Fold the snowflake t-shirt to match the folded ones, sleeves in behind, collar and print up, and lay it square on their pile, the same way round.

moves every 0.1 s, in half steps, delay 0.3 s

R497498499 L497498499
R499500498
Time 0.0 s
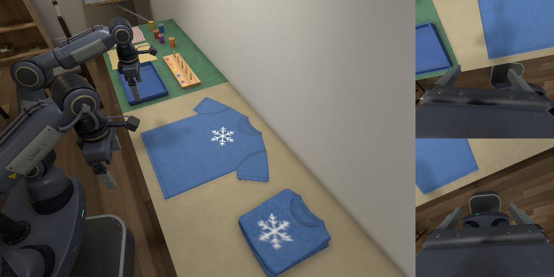C549 R438625338500600500515500401110e385599291 L431639438500600500515500401110e360601413

hold
Re499492496 L499500498e500492500
Le498486501
Re496482491 Le496484501
R497500497e496480491 Le496482501
Re496478491 Le496478501
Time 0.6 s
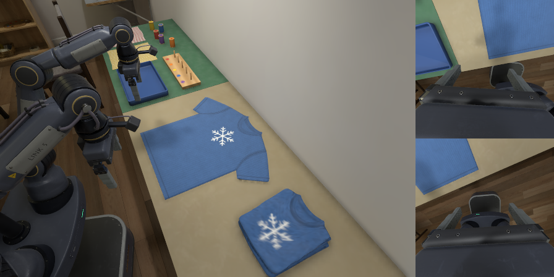C549 R439625338500600500515500401110e385598291 L431639438500600500515500401110e360600413

Re496474491 Le494474500
Re496470491 Le494472502
Re496468491 Le494470502
Re496466491 Le496468501
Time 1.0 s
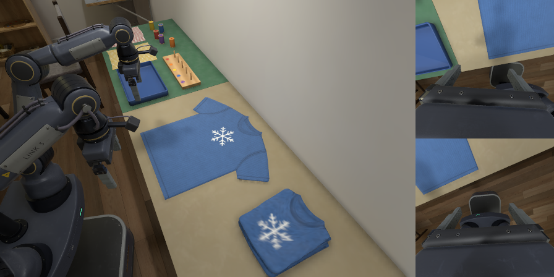C549 R438625338500600500515500401110e384594289 L431639438500600500515500401110e359596413

Re496464491 Le496464501
Re496460491 Le496462501
Re498458490 Le497460503
Re499458492 Le499460503
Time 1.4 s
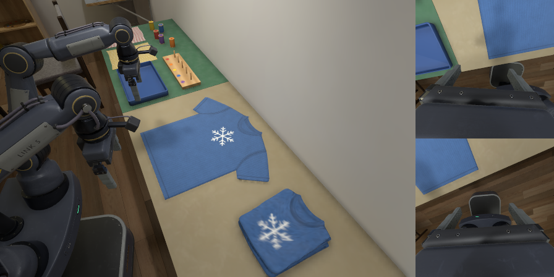C549 R438625338500600500515500401110e383587287 L431639438500600500515500401110e358590413

Re500458494 Le499460503
Re500456494 Le501458502
Re500458496 Le501458502
Re501458497 Le503460503
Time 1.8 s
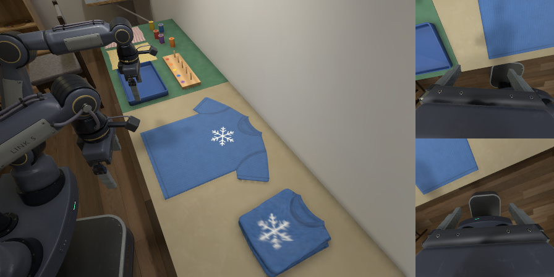C549 R438625338500600500515500401110e382578285 L431639438500600500515500401110e357582414

Re503458497 Le503460503
Re503458497 Le506460504
Re504460499 Le506462504
Re504458500 Le508460503
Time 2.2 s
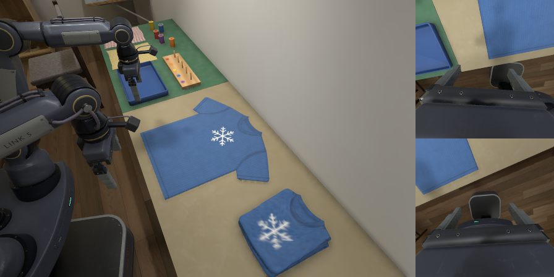C549 R438625338500600500515500401110e382569284 L431639438500600500515500401110e357573414

Re505460502 Le508462503
Re505460502 Le510462503
Re507460501 Le510462504
Re508460503 Le510462504
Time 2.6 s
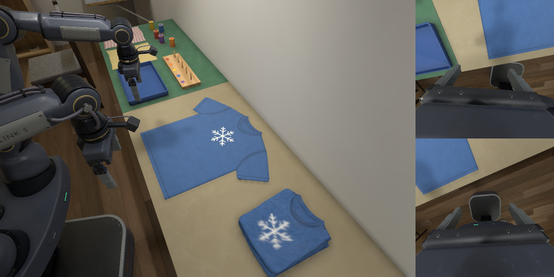C549 R438625338500600500515500401110e383560284 L431639438500600500515500401110e358564415

Re509462505 Le512464504
Re509462505 Le513464506
Re510462504 Le513464506
Re510462504 Le513466506
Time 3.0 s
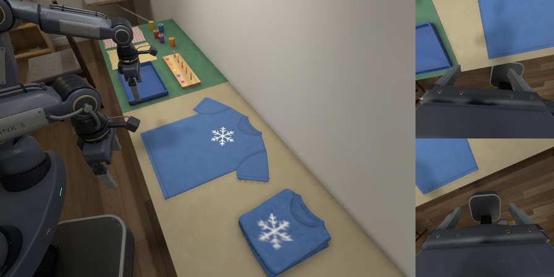C549 R438625338500600500515500401110e384552284 L431639438500600500515500401110e360556416

Re511462506 Le515466505
Re512466508 Le515468505
Re509470507 Le512472504
Re509476505 Le512478504
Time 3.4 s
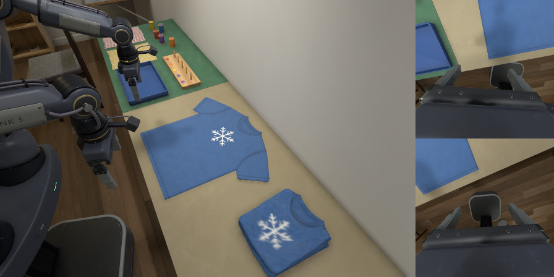C549 R438625338500600500515500401110e386543285 L431639438500600500515500401110e363549417

Re506480504 Le510482503
Re506484504 L497496497e508486503
R497496499e506486504 Le508488503
Re505488502
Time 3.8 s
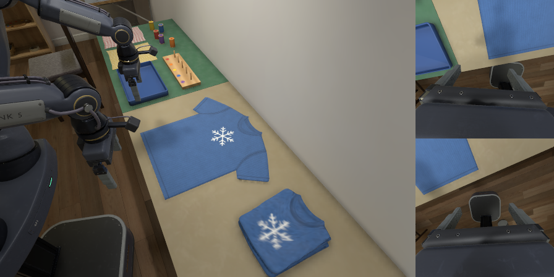C549 R439625338500600500515500401110e388537287 L431639438500600500515500401110e365543418

hold
hold
hold
hold
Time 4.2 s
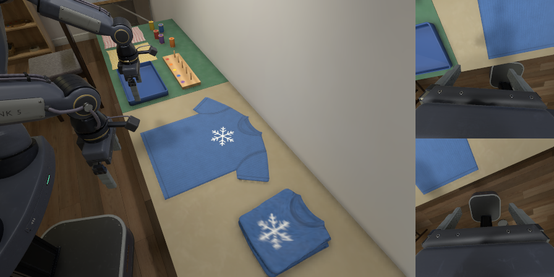C549 R438625338500600500515500401110e389534287 L431639438500600500515500401110e367540418

B502500502
B510502510
B524505523
B538507536
B549510547
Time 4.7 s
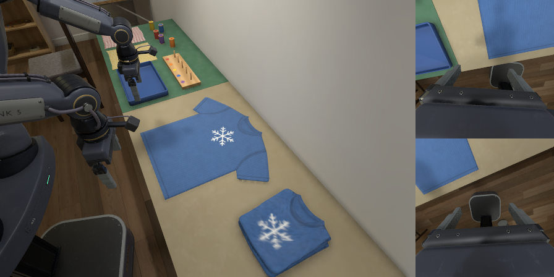C549 R438625339500600500515500401110e389533287 L431639438500600500515500401110e367540419

L503500501 B555512553
B558513556
B553511552
B546509545
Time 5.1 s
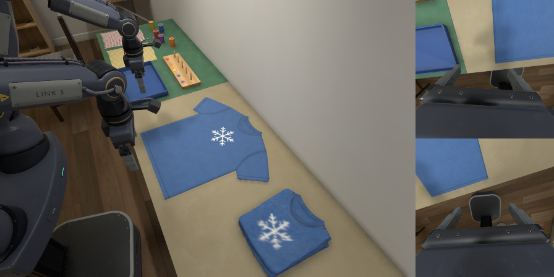C549 R451625354500600500524500403110e406533299 L434639452500600500525500403110e372540427

B536507536
B521504521
hold
hold
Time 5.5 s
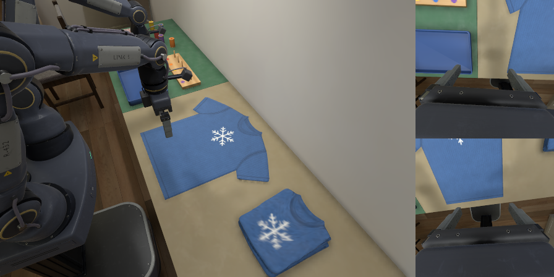C549 R467625382500600500539500408110e431533320 L435639477500600500539500408110e377539441

hold
hold
hold
hold
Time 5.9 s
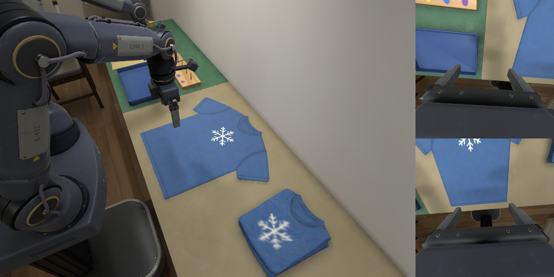C549 R470625388500600500542500409110e437533325 L434639482500600500543500410110e378539445

hold
R496508491500492500460 L497504488500508500460
R499518486500484500460 L497512477500516500460
R499524481500480500460 L497518471500520500460
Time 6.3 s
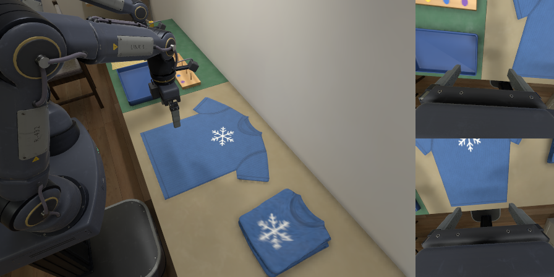C549 R470625389500600500542500409110e437533326 L435639482500600500543500410110e378540445

R496526480500476500500 L498518468500524500460
R496528478500474500460 L497520467500526500460
R497530477502472499460 L497522465500528500470
R497532475502470499468 L496524463500528500500
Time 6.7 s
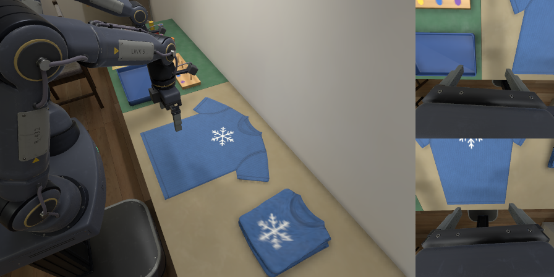C549 R470628387500600500549500413110e438534325 L435641479500600500536500407098e378539445

R496536474500470500500 L496526458500530500500
R495538472500468500500 L496526457500534500500
R495540472500466500500 L496526457499534498500
R495540472500464500500 L496528457499534498500
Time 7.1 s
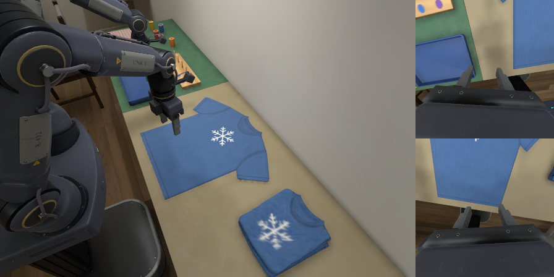C549 R469634383500600500565500424062e440534323 L434646473500600500517500401054e379540445

R494540470500464500500 L497530454500536500500
R496542469500464500500 L496530452502538499500
R494542470500462500500 L496530452500538500500
R494542470500462500500 L494532453500536500500
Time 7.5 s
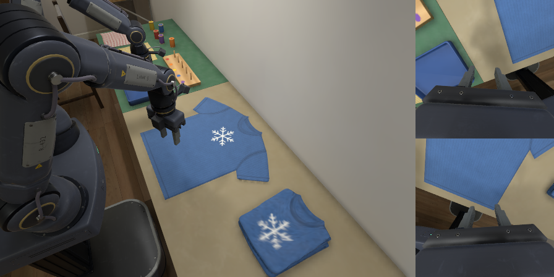C549 R469643377500600500582500442045e443536321 L434652464500600499492499400046e380540445

R494544470500462500500 L496532452500536500500
R494544470502464499500 L496532452500538500500
R494542470502464499500 L496530452500538500500
R496542469500464500500 L494530453500536500500
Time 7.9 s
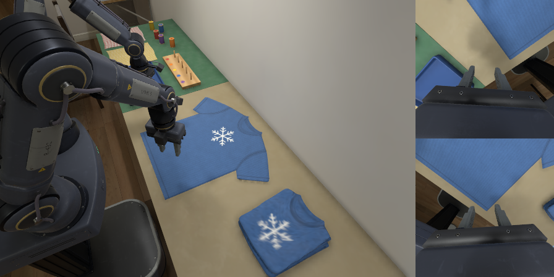C549 R468653370500600500596500470045e447538320 L433660453500600500462500407046e383541445

R495540472500464500500 L496528457500534500500
R496538474500466500500 L496528458500534500500
R496536474500468500500 L495526461499532498500
R497534475500472500500 L496524463499528498500
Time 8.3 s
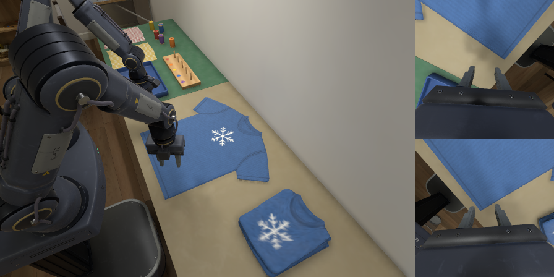C549 R467663364500600500600500497045e452542320 L433667443500600500439500421046e388543445

R496532478499472498500 L497524465500528500500
R496530478499474498500 L497522467500526500500
R496526480500476500500 L496520469500524500500
R497522482500478500500 L495518472500522500500
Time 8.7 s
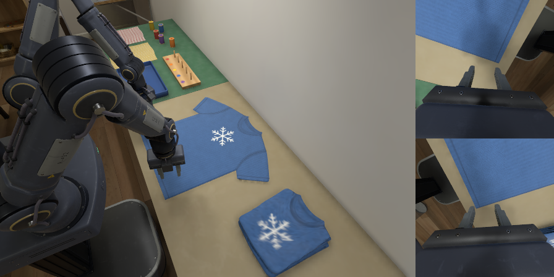C549 R467671359499600500598500521045e457545320 L432673435500600500422500437046e394546444

R496520484502482499500 L495516476500518500500
R496512491500490500500 L499508486500510500500
R499504496500496500500
hold
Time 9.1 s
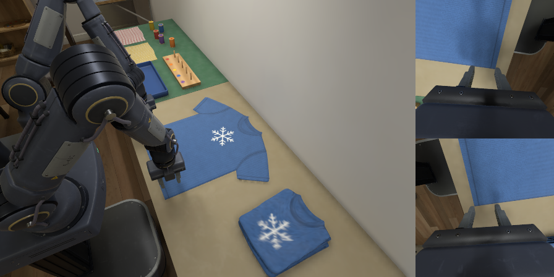C549 R467676356500600500593500537045e460548321 L432677429500600500412500452046e401548442

L498498501
hold
hold
R497498499 L497498499
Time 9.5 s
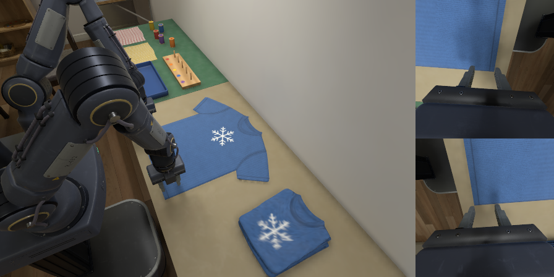C549 R466679354500600500590500543045e461549321 L432679426500600500410500457046e402549441

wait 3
R498510501 L496512501
R497524503 L497526503
R496536506 L497536503
R494540507 L497540503501500497500
R494538507 L499536503
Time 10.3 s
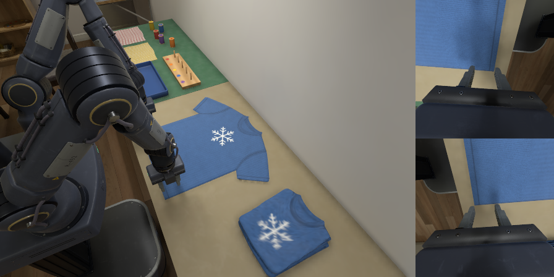C549 R466679354500600500590500543045e461550322 L432679427500600500410500457046e403549441

R495530504 L498530501
R496516501 L498516501
R498506501
hold
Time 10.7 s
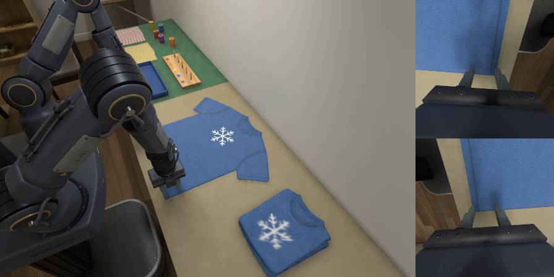C549 R466688355500600500590500543045e464555330 L431688428500600500410500457046e410554439

hold
L497500499
R497500499 L497502499
R497502499
R497504499 L500504500
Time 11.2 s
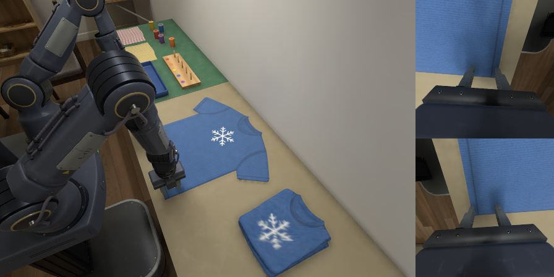C549 R465690356500600500590500543045e464557332 L431690428501600500410501457046e412556439

R499504498 L500504500
R499504498 L497504499
R499504498 L497504499
L497504499
